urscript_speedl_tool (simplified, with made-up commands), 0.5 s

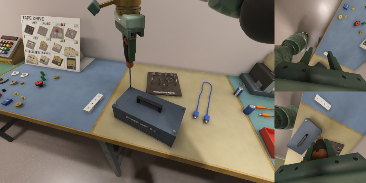R -26 180 373, -1 100 1, -41 -1 91, 32. L -360 131 235, 0 100 0, 0 0 100, 50. Base. Head 0 43. Camera 1255, 0 68 73, 100 0 0

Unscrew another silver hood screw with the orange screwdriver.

right: speedl(in_tool([0.000, 0.000, -0.014, 0.00, -0.01, -1.02]), a=5)
right: rq_move(254)
left: speedl(in_tool([0.000, 0.000, 0.000, 0.00, 0.00, 0.00]), a=5)
left: rq_move(138)
set_base([0.000, 0.000, 0.000])
set_head([0.00, 0.00])
